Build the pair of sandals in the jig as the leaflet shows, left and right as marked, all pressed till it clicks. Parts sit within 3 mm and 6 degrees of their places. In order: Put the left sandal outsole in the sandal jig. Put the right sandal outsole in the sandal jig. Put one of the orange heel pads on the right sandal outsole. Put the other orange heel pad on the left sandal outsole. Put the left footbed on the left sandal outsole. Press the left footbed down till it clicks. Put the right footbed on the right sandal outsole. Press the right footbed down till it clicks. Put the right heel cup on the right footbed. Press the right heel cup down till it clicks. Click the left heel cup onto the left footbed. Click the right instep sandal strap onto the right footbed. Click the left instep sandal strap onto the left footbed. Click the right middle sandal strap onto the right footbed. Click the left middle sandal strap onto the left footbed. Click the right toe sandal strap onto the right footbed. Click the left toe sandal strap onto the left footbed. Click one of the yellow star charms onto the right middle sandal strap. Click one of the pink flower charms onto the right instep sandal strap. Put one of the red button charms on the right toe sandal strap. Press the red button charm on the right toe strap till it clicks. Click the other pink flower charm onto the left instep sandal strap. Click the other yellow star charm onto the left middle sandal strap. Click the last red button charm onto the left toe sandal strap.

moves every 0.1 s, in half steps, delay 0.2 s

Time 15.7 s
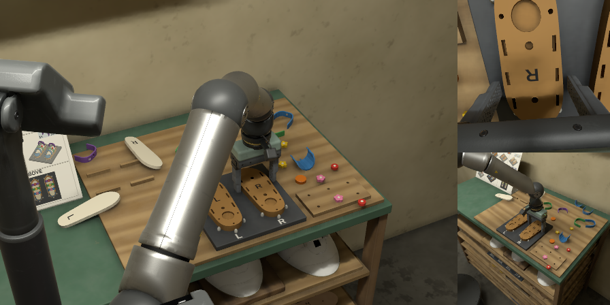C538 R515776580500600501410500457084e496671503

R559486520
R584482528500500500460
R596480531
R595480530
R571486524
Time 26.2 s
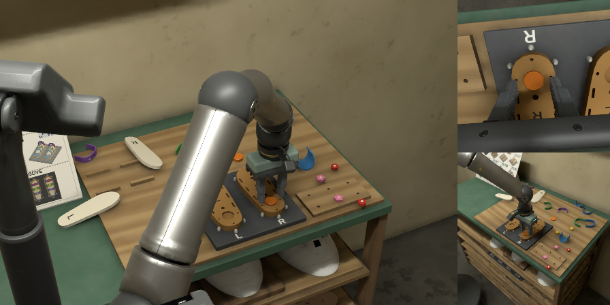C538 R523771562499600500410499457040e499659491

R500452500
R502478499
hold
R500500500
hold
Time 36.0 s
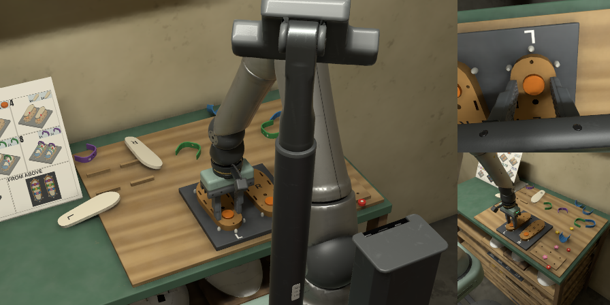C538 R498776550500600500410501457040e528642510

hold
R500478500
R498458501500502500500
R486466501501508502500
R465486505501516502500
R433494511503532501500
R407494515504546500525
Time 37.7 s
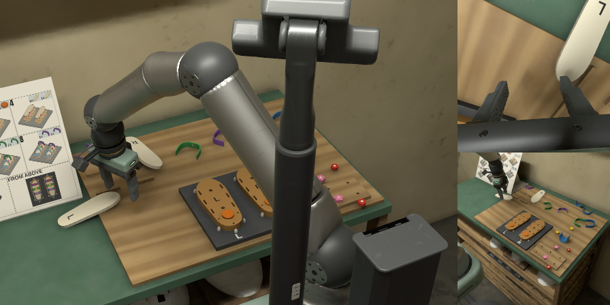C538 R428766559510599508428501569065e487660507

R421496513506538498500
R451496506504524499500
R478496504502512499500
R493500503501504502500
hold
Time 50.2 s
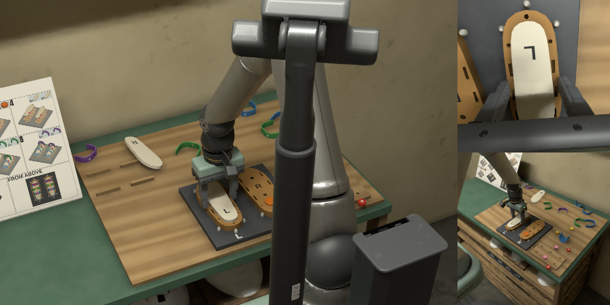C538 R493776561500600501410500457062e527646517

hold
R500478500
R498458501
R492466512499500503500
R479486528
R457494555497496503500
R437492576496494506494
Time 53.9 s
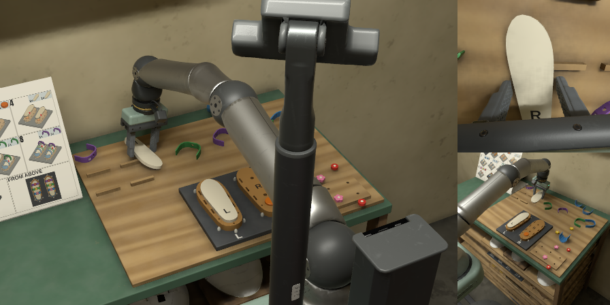C538 R442782616486598490419483444053e502702552

hold
R500498500500500500497
hold
R500500500
hold
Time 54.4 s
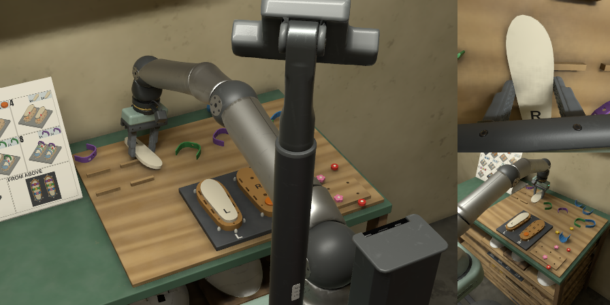C538 R442782616486598490419483444048e502702552

hold
R500500500500500500496
R500500500500500500509
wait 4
R500478500
R502458499
R509464495502492499500
R517486489502478499500
R535494480501460497500
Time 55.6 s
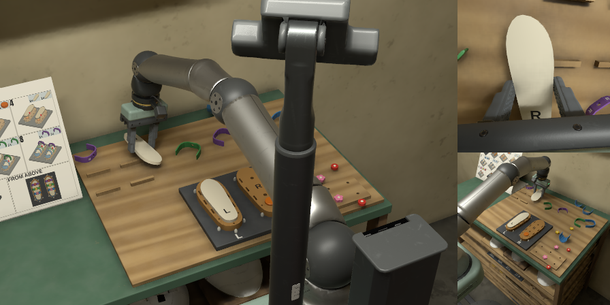C538 R442777616486599490420483443049e503698551

R552492469505442496500
R562492461507430495500
R567492461506426493500
R567492461505424496500
R566492459506424498500e557444486
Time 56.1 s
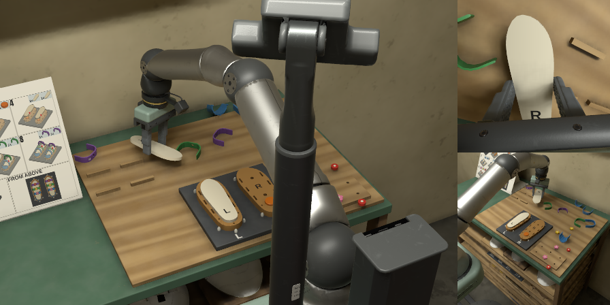C538 R457774608496599490463489408049e513683548

R566492459506424498500
R567492461506424500500
R567492461507424502500
R568492461507426502500
R568494459507426502500
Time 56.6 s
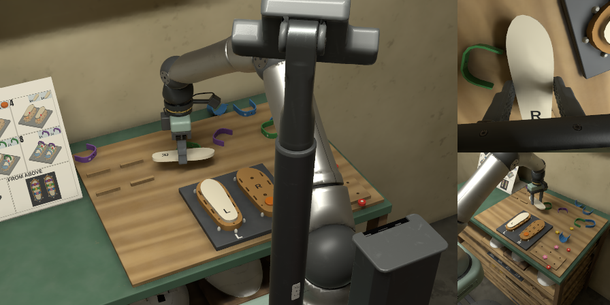C538 R475772597502600496534496406049e529668543

R566492459506424504500
R566492459504424505500
R567494461504424505500
R567494461502424506500
R567492461502424506500e585486471
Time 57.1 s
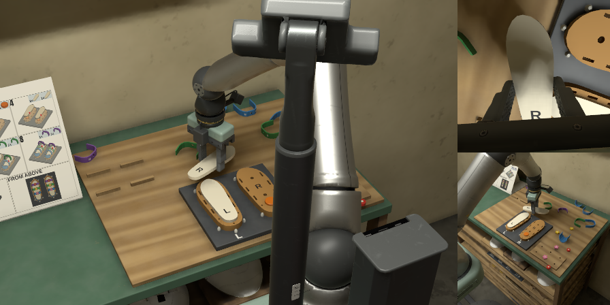C538 R492771587499600502584502446049e547657535

R566492459500424506500
R566494459500426506500
R561498464498430507500
R554504468498438507500
R539518478498456505500
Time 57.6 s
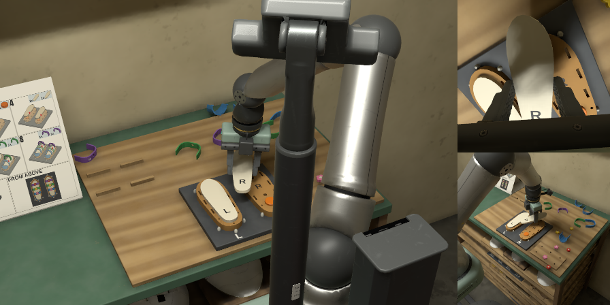C538 R510769577492600501599508514049e570655527

R523526487499474503500
R509520495500488500500
hold
hold
hold
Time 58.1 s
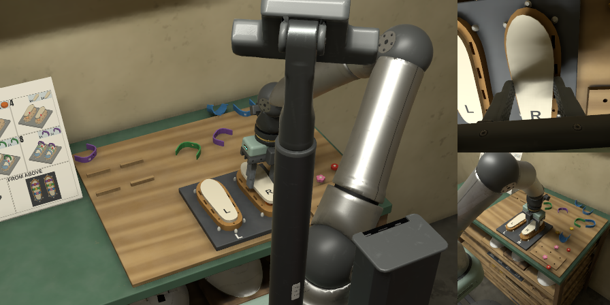C538 R518773573489599497590511543049e578659527

R500506500498500501500
R500510500
R500512500
R501510497
R502506499
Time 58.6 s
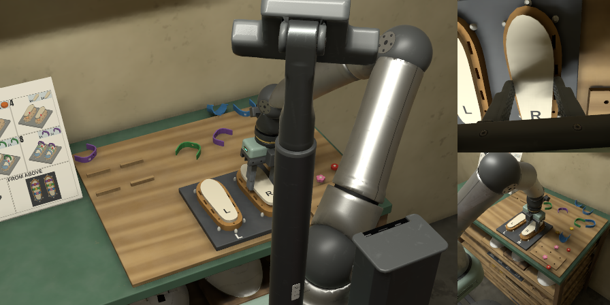C538 R518775573489599496590512543049e578660528

R500502500
hold
hold
R500500500500500500513
hold
hold
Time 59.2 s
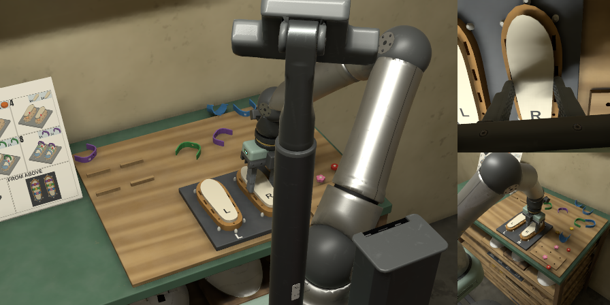C538 R518776572489599496590512543052e578660529

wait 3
R500500500501500497500
R500500500502500493500
R500500500503500490500
R501500502504500488500
R500500500504500488500
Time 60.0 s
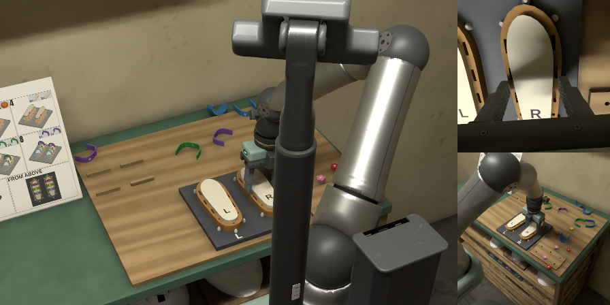C538 R518776572492600497590508543062e575659529

R498500501503500492500
hold
R501500502499500498460
R500500500500500500460
R500500500500500500460
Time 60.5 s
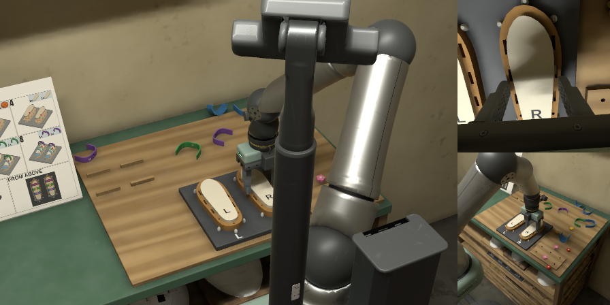C538 R518776573499600500590501543062e570657529

R502500499500500500490
R500500500500500500490
R500500500500500500490
hold
hold
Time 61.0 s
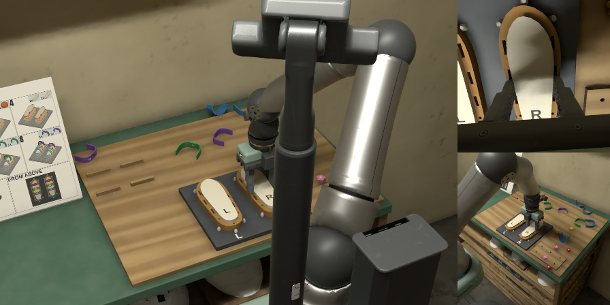C538 R518776573499600500590501543048e570657529

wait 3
R500502500
R500506500
R500512500
R500518500
R500522500
R500522500499500498500
R500524500
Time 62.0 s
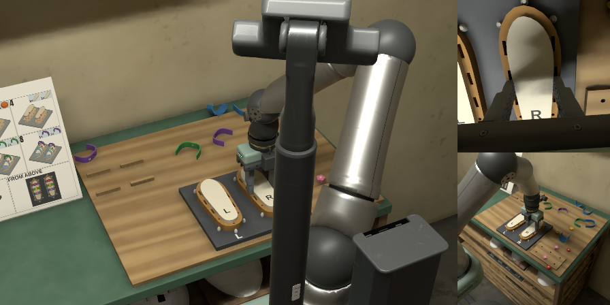C538 R518776573499600500590501543048e570657529

R500522500
R500516500
R500508500
R500500500
R500492500
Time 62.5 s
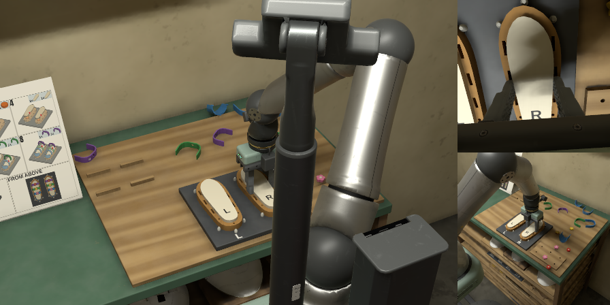C538 R518776573500600501590500543048e570657529

hold
R500496500
hold
hold
R500504500
R501508502
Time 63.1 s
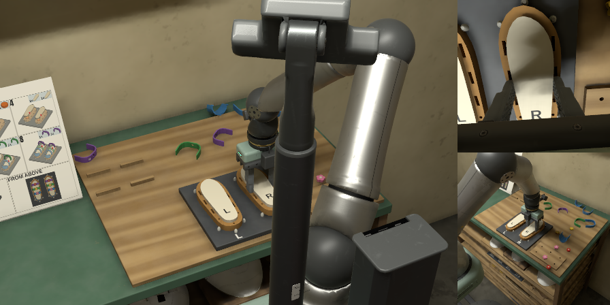C538 R518775573500600500590500543048e570657529

hold
R500502500503500501514
hold
R500500500500500500500
hold
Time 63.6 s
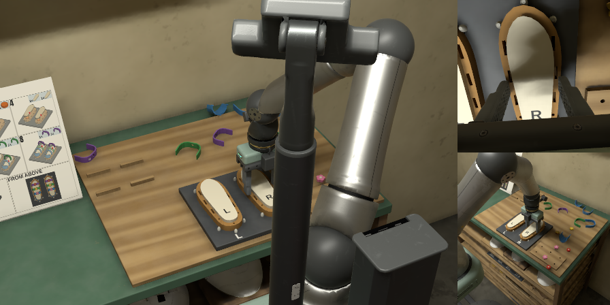C538 R518776573500600501590500543062e570657529

hold
hold
R500478500
R500458500
R503466503497510499500
R509488507495522498500
